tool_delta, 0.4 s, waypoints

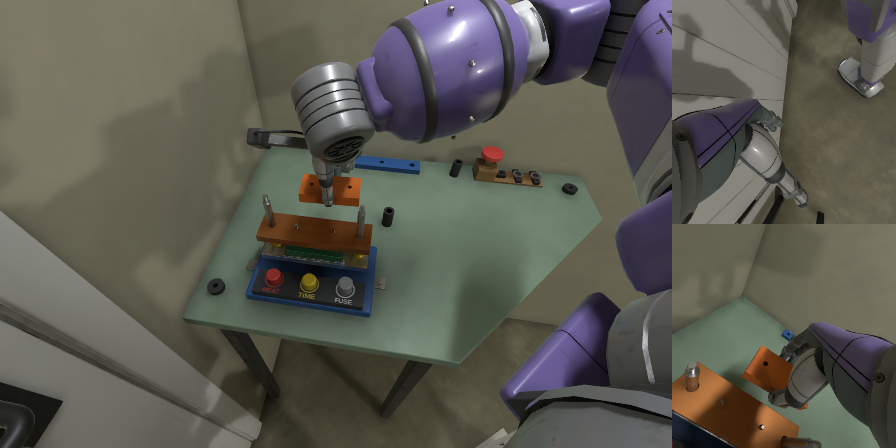R -9 355 381, -1 100 0, 10 0 99, 45, tips 15 17 124, 24 76 126, 7 76 125, -10 43 56. L -196 903 -370, 22 76 -60, 52 -62 -59, 96, tips 15 12 123, 21 -106 124, 4 -106 125, -13 -107 122. Base. Head -36 50. Camera 1307, 0 77 64, 100 0 0

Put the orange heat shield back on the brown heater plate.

R519444508500500505486t501521495i499490498m499489497r500500500 L500500500500500500500 B499500500 E501500
